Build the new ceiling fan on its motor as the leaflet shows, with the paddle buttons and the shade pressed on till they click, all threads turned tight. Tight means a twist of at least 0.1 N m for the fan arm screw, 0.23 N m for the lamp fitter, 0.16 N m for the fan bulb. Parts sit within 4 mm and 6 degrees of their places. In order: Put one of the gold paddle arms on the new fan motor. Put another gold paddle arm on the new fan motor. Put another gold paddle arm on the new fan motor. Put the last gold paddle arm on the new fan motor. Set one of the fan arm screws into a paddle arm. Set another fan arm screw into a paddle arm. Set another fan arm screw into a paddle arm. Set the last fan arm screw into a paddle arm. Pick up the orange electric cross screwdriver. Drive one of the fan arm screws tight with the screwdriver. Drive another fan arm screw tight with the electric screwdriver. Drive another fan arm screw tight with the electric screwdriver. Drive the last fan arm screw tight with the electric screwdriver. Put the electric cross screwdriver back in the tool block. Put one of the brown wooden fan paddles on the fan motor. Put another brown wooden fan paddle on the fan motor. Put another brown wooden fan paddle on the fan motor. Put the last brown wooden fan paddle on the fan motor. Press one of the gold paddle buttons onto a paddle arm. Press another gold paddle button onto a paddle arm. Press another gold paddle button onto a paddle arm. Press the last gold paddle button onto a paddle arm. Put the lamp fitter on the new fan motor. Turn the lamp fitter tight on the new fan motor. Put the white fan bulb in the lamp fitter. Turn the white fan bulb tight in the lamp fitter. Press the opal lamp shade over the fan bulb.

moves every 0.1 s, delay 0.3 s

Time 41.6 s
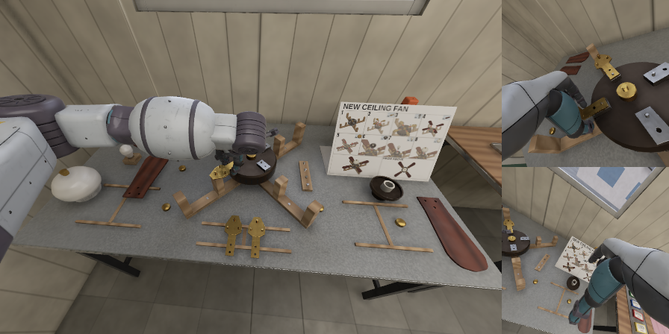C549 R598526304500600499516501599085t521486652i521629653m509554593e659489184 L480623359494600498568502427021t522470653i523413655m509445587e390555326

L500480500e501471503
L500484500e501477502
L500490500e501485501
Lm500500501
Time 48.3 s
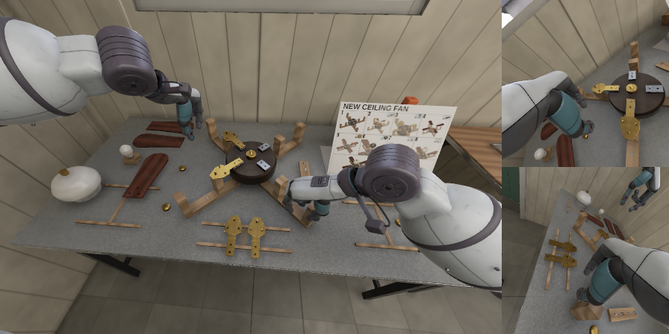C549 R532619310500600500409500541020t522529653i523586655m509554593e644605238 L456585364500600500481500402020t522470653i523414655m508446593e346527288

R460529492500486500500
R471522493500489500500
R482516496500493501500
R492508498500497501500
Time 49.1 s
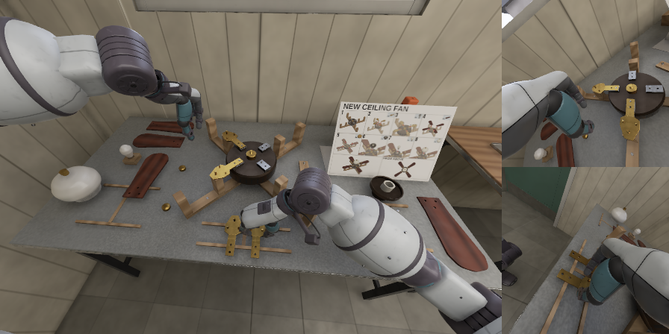C549 R505640304500600500400500507020t522530653i523586655m509554593e623621251 L456585364500600500481500402020t522470653i523414655m508446593e346528288

hold
R499507498500500501500
R498514496500500502500
R499516496
R500514498
R500512500e498505492
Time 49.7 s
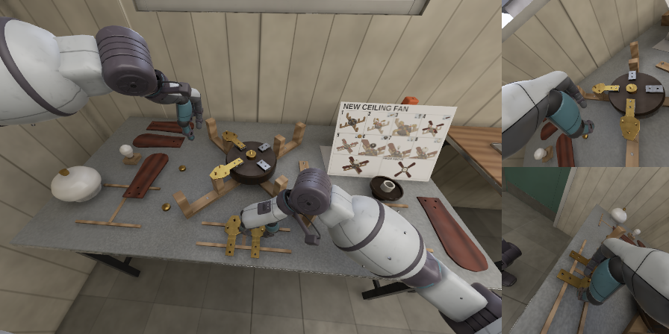C549 R505641304499600500400499508020t522530653i523586655m509554593e623622250 L456585364500600500481500402020t522470653i523414655m508446593e346528288

R500508501
R500504500
R500503500
hold
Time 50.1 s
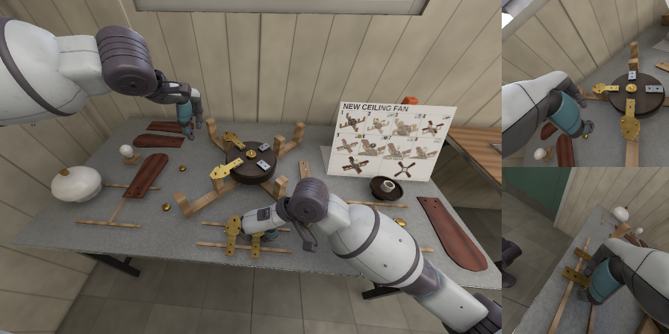C549 R504647303498600500400498508020t522530653i523586655m509554593e623624246 L456585364500600500481500402020t522470653i523414655m508446593e346528288

hold
Rt499503500i500496500
Rt500504500i501494500
hold
Rt500505500i501494500
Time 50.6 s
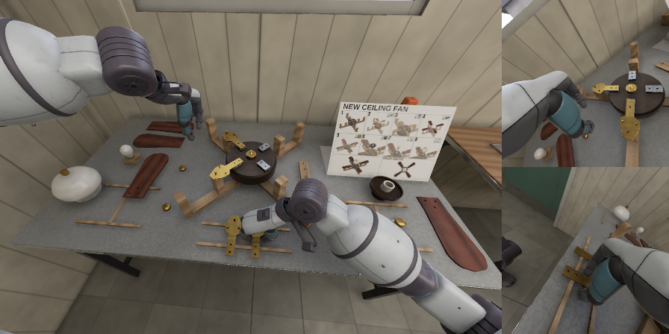C549 R504647303499600500400499508020t522530653i523586655m509554593e623624246 L456585364500600500481500402020t522470653i523414655m508446593e346528288

Ri500494500
Rt499506500i500494500
Rt500507500i501493500
Ri500498499
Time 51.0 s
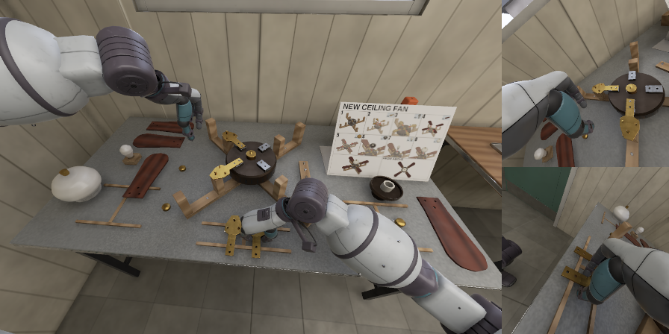C549 R504647303499600500400499508016t522531654i524579655m509554593e622624246 L456585364500600500481500402020t522470653i523414655m508446593e346528288

Rt500508498i501493498
Rt501517495i503484495m500500496
Rt502526492i504476491
Rt502529491i504475490m500500496
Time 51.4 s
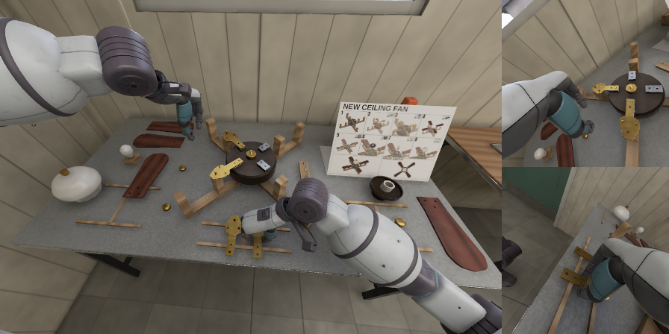C549 R504647303499600500400499508012t522532654i524576655m509554593e623624246 L456585364500600500481500402020t522470653i523414655m508446593e346528288

R499497500i504475490m500500496
R499487501m500500496
R501474508501502501500t504529491m500500496
R504463519501505501500m500500496
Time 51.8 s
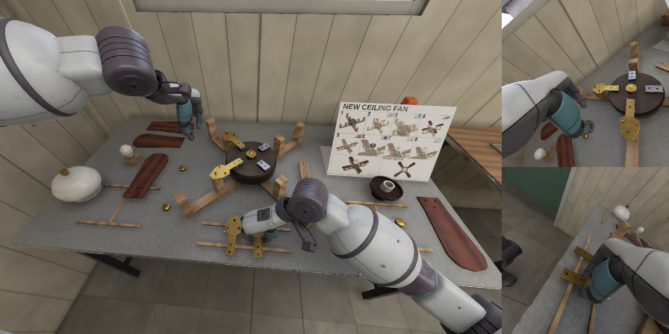C549 R504647303499600500400499508010t521534653i524573655m509555588e622624246 L456585364500600500481500402020t522470653i523414655m508446593e346528288

R506459531500508500500
R508461542500510500500t504528491m500500496
R509464548500512500500
R509465549501513499500
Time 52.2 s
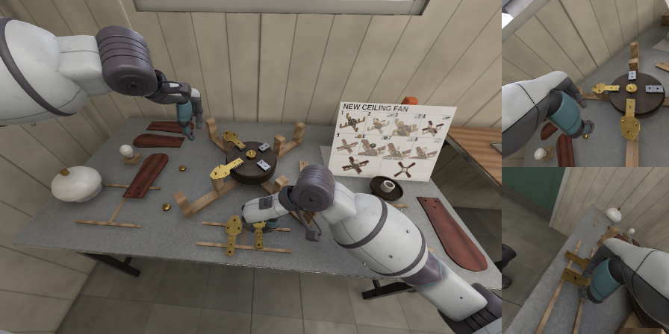C549 R505635308498600501401498512010t521534653i524574655m509555583e623622251 L456585364500600500481500402020t522470653i523414655m508446593e346528288

R510470551501514499500m500501498
R511478554501514499500
R511486557501515499500
R511490558502516499500
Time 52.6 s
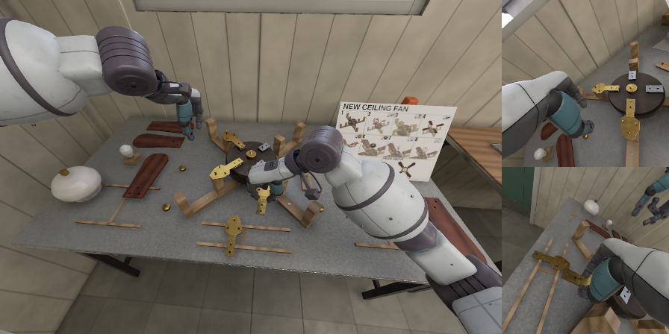C549 R509620329499600502405499530010t521534653i524574655m509555580e620615264 L456585364500600500481500402020t522470653i523414655m508446593e346528288

R511491559502516499500
R512492559502515499500
R512495559502515499500
R512499559502516499500
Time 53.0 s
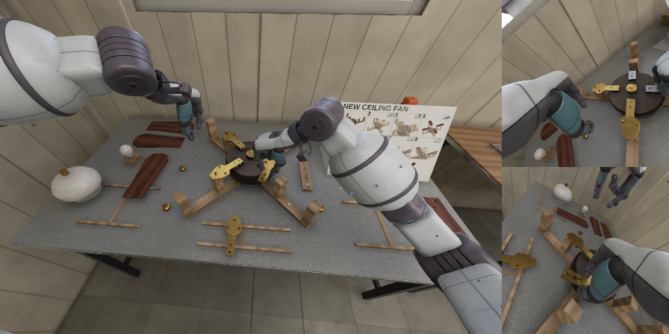C549 R513614353501600502414499551010t521534653i524574655m509556579e615610275 L456585364500600500481500402020t522470653i523414655m508446593e346528288

R511504556502515499500
R509509550502514499500
R507513539502511498500
R505513526502507499500
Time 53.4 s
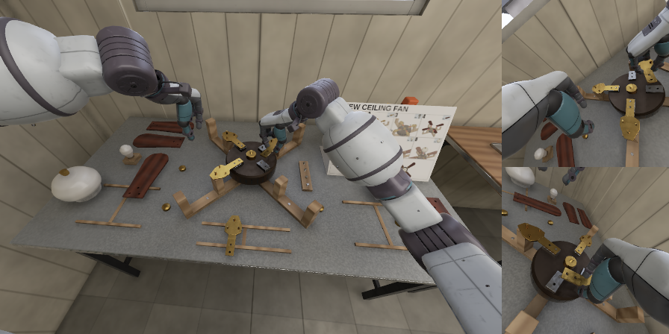C549 R518612379502600502427500569010t521534653i524574655m509556579e608606285 L456585364500600500481500402020t522470653i523414655m508446593e346528288

R503510514502504499500
hold
R500502500t505528491
hold
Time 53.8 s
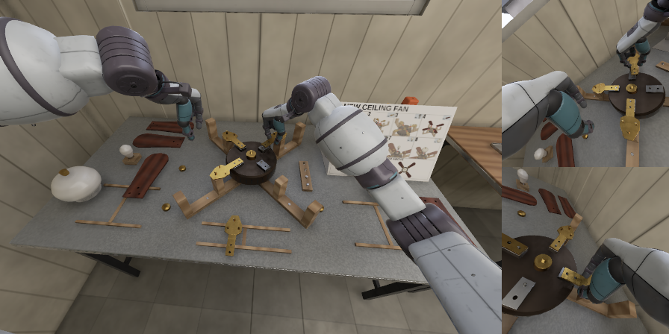C549 R521616394503600502438500578010t521534653i524574655m509556579e602604290 L456585364500600500481500402020t522470653i523414655m508446593e346528288

hold
hold
R496501500502501500500
R493502500503502500500
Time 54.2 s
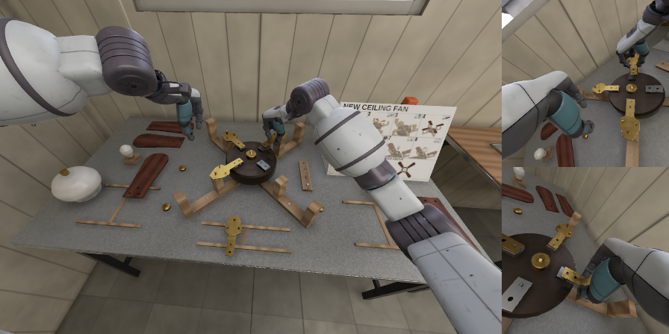C549 R521617395504600504438500579010t522534653i524574655m509556579e602604290 L456585364500600500481500402020t522470653i523414655m508446593e346528288

R494505500503502500500
R498507501
R500509500
R500508500
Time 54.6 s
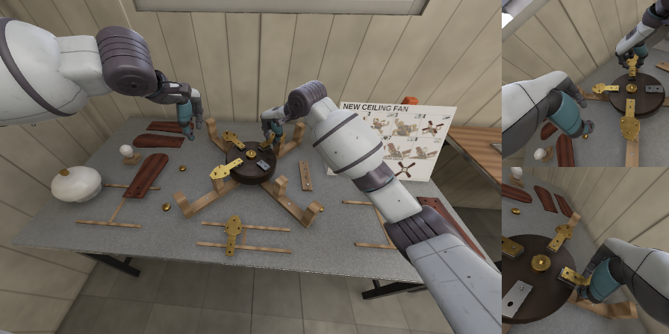C549 R519618395504600506440497580010t522534653i524574655m509556579e601606289 L456585364500600500481500402020t522470653i523414655m508446593e346528288

R500505500
hold
R500501500
hold
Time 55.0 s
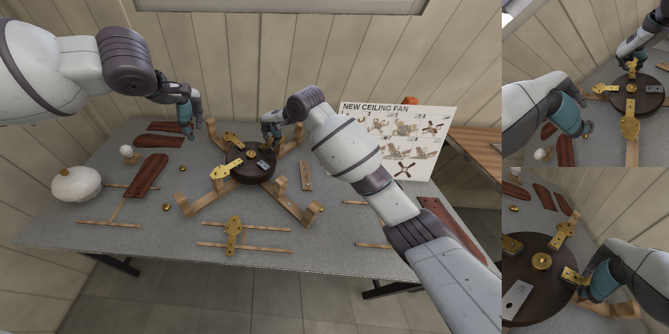C549 R519621395504600507440497580010t522534653i524574655m509556579e601607288 L456585364500600500481500402020t522470653i523414655m508446593e346528288

Rt503521494i503481493
Rt501507498i501493498
Rt500499500i500501500
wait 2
Rt500499500i500500499
Rt500497500i499502500
Rt500494500i499509500m500499503
Ri498511500m500500505
Rt500498500i499507500m500499510
Rt500502500m500499509
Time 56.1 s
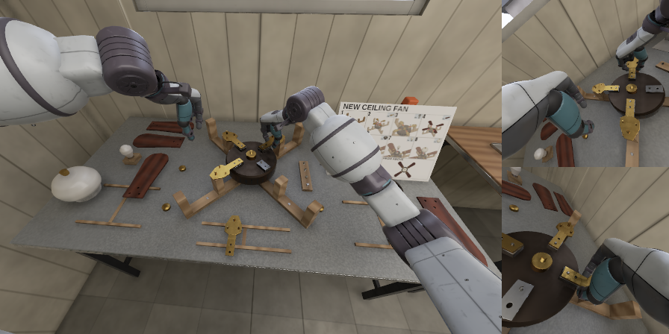C549 R519621395504600507440497580015t521531653i524577655m509556579e601607288 L456585364500600500481500402020t522470653i523414655m508446593e346528288

Rt500503500m500499507
R500499500t500503500i500499500
R500491500m500500503
R499481497
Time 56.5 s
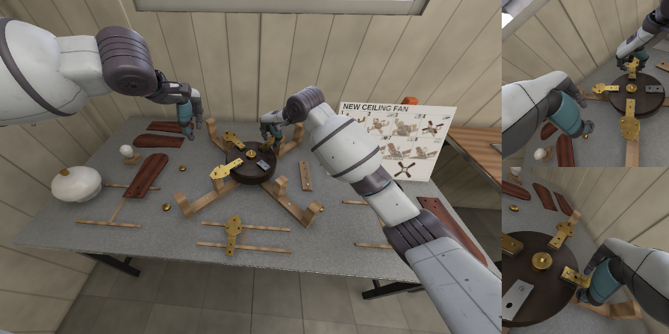C549 R519621395504600507440497580023t521527653i522587655m509554588e601608288 L456585364500600500481500402020t522470653i523414655m508446593e346528288

R494475485499500500500
R488476471
R483484457499498501500
R479494447498496501500
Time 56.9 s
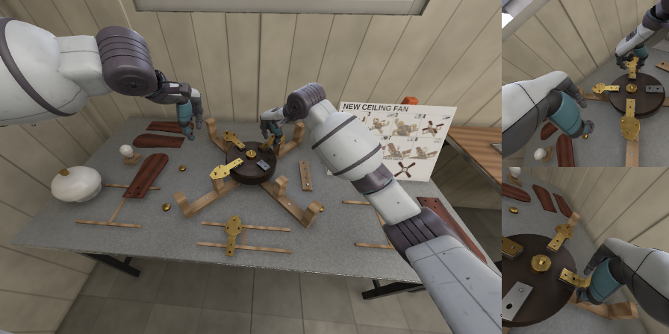C549 R519617394504600507440496580019t522530653i522586655m509554593e601606289 L456585364500600500481500402020t522470653i523414655m508446593e346528288

R477501442498494501500
R477503442498493501500
R477508443498491500500
R476512443497488500500
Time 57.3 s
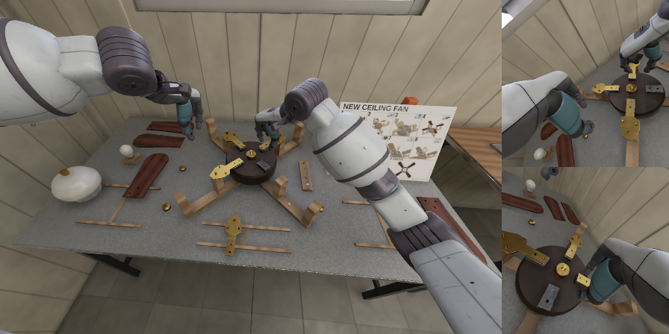C549 R512611377503600506438497578019t522530653i522586655m509554593e603608286 L456585364500600500481500402020t522470653i523414655m508446593e346528288

R477517444497485500500e506512483
R478521445497484501500e506512481
R479526447498483501500
R479529448498481501500
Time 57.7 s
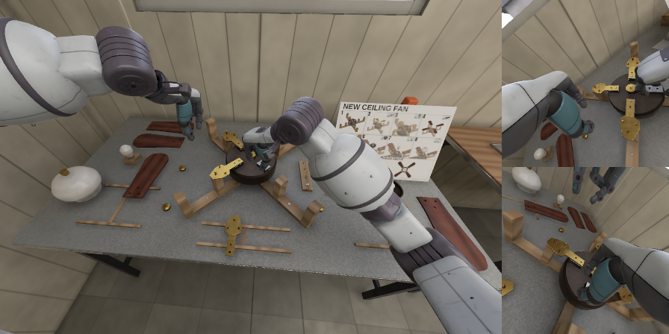C549 R503613353502600505428498570019t522530653i522586655m509554593e605615278 L456585364500600500481500402020t522470653i523414655m508446593e346528288

R479530448497478500500
R479530450497477500500
R480528453498477500500
R483525458498478500500
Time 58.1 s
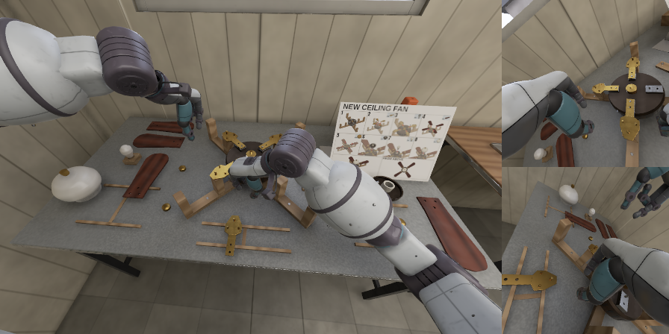C549 R494624330500600503413499550019t522530653i522586655m509554593e607621270 L456585364500600500481500402020t522470653i523414655m508446593e346528288

R487518469498483500500
R491512480498488501500
R495507490499494501500
hold
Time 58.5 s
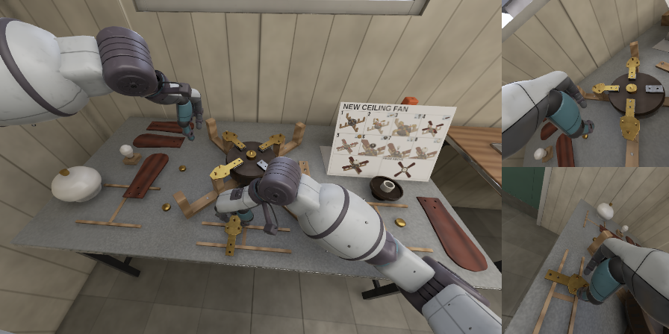C549 R486635310501600501402500519019t522530653i522586655m509554593e608624265 L456585364500600500481500402020t522470653i523414655m508446593e346528288

hold
hold
hold
R501509500500499501500
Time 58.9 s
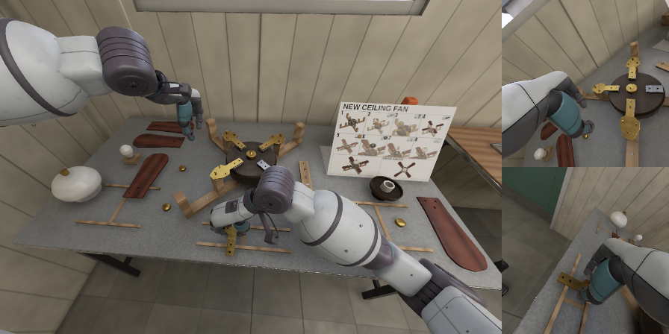C549 R484639304500600501400500508019t522530653i522586655m509554593e607625264 L456585364500600500481500402020t522470653i523414655m508446593e346528288

R503517500500498501500
R503519499
R501516500
R500513500
R500509500
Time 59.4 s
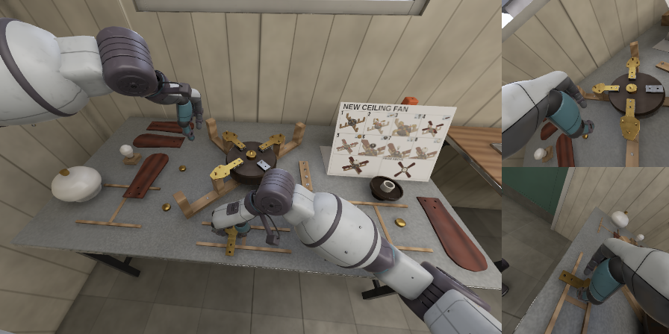C549 R484642304499600500400499507019t522530653i522586655m509554593e608626262 L456585364500600500481500402020t522470653i523414655m508446593e346528288

R500506500
hold
Rt500499500
hold
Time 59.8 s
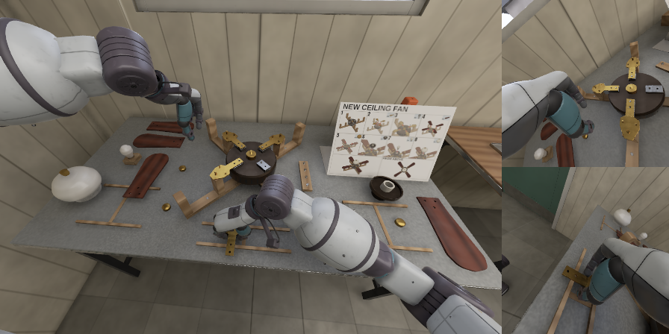C549 R485647304499600500400499506019t521530653i522586655m509554593e609627260 L456585364500600500481500402020t522470653i523414655m508446593e346528288

hold
Rt500503500i501495500
Rt500504500i501494500
Ri501494500
Rt500504500i500494500
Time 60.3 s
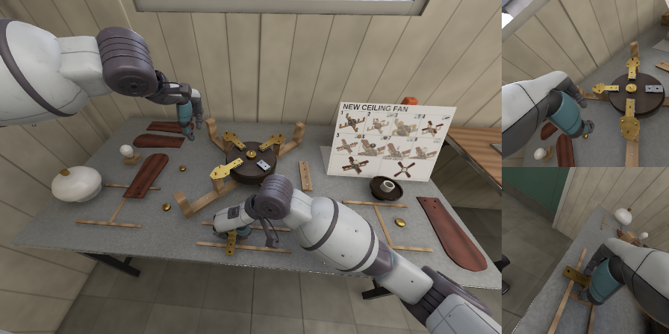C549 R485647304500600500400500506020t521530653i522586655m509554593e608627260 L456585364500600500481500402020t522470653i523414655m508446593e346528288

Rt500505500i500494500
Ri501494500
Rt500506500i501493500
Rt500506499i501495499
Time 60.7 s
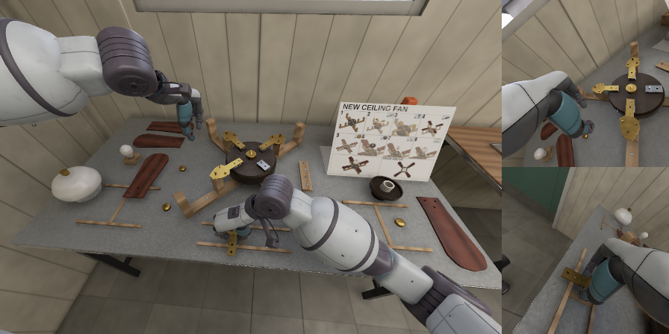C549 R485647304500600500400500506015t521531653i523579655m509554593e608627260 L456585364500600500481500402020t522470653i523414655m508446593e346528288

Rt501516496i502486495m500500497
Rt502525493i504478491m500499496
R500500501t503529491i504476490m500499496
R500488502m500500496
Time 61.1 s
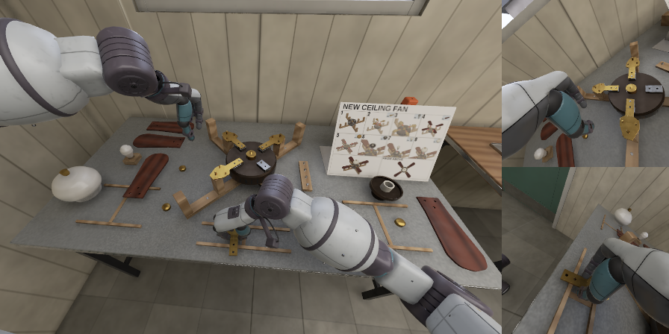C549 R485647304500600500400500506012t521531654i524574656m509554593e608627260 L456585364500600500481500402020t522470653i523414655m508446593e346528288

R505474509500501502500t503529491m500500496
R513464521501504501500t503522493i504479491m500500496
R521461533501510500500t504522493m500500496
R527463542501518500500
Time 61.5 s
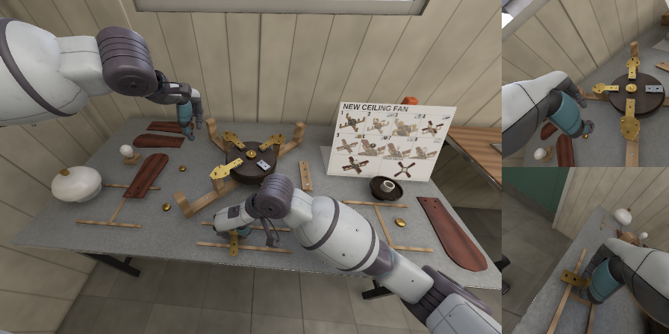C549 R485645304499600500400499507003t521538652i525569654m509553588e608626261 L456585364500600500481500402020t522470653i523414655m508446593e346528288

R528468543501525500500t504525492i503483493m500500496
R525472539501531499500
R521477533501534499500
R517481528501535499500t504525492i501481492m500502498
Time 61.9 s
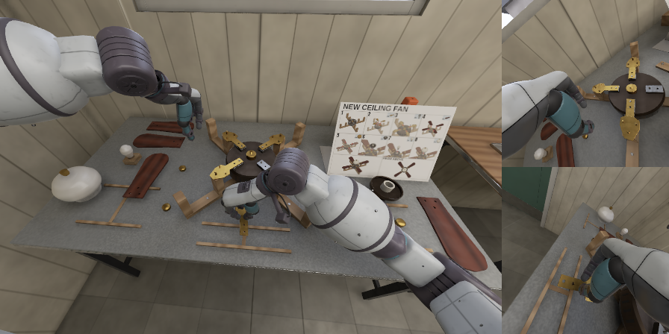C549 R493630317499600501402499521000t520539652i526565652m509554583e612620267 L456585364500600500481500402020t522470653i523414655m508446593e346528288

R515486524501535499500
R513489522501535498500
R512493520501536498500t505526491i503483493
R511496518501536498500
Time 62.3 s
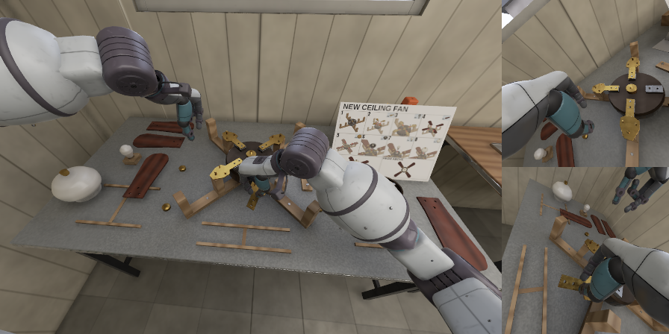C549 R502619332500600502423499564000t520539653i527565653m509554580e612618269 L456585364500600500481500402020t522470653i523414655m508446593e346528288

R511498517501535498500
R511499516500535498500t507525491
R509500513500531498500
R505501508500522498500t503517494i503484493
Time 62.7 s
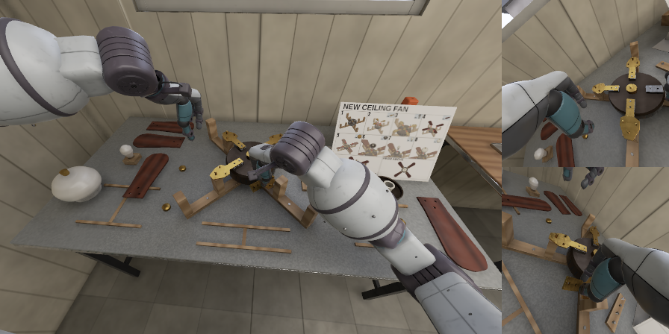C549 R508616341502600501466500594001t519539653i525564653m509555579e604621272 L456585364500600500481500402020t522470653i523414655m508446593e346528288

R502501505500515498500
R502501505500513498500t502497503i499507503m499499514e498489514
R500499506500513498500t502500502i499506503e516469526
R501498506501513499500t502503501e532446535
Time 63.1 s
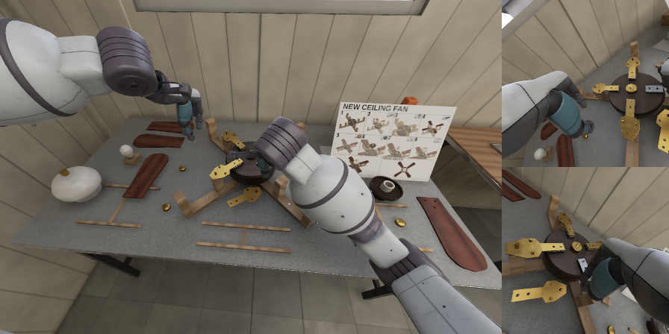C549 R511615347503600500508500600000t520548651i526559652m509555579e594624276 L456585364500600500481500402020t522470653i523414655m508446593e346528288

R502499506500513500500t501505501e535434538
R503499505499510500500e523449527
R501499502499505500500t501504499i500495499e509477512
Rt501508497i501491497m501499496
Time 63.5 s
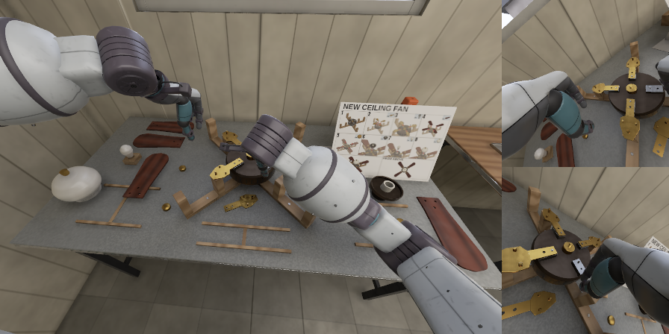C549 R512615349505600500527499596000t521547653i525565655m508554592e600611286 L456585364500600500481500402020t522470653i523414655m508446593e346528288

Rt501503499i501496499
Rt501503499i500501500m500500497
R500501500500500500500t501503499m500501501
hold
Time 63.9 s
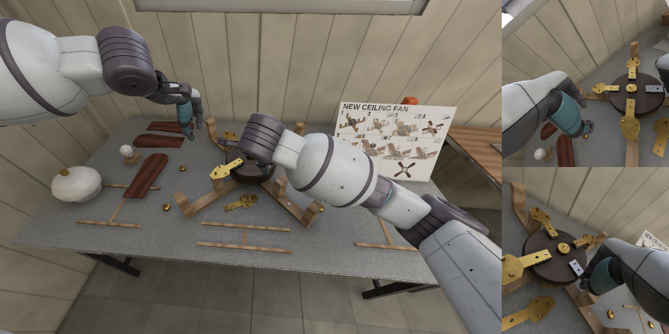C549 R513615351505600499537499593000t521548654i525563655m508554592e605598293 L456585364500600500481500402020t522470653i523414655m508446593e346528288

R500500500m500500502
Rm500500502
hold
hold
